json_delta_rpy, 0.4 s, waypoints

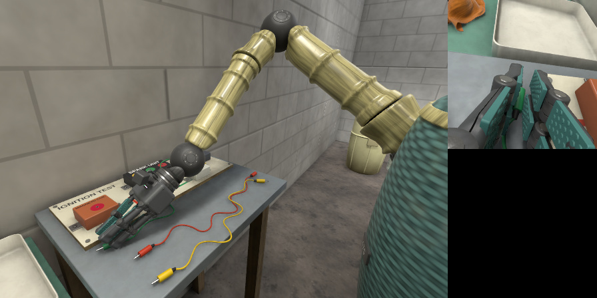R 691 152 871, 35 77 -53, 91 -41 0, 12. Camera 315 400 1221, 39 -85 -36, -91 -42 2

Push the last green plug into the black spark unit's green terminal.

{"arm": {"position": {"x": 6.4, "y": -12.7, "z": 38.9}, "rotation": {"roll": -6.3, "pitch": -2.6, "yaw": 5.2}, "grip": 0.00}}
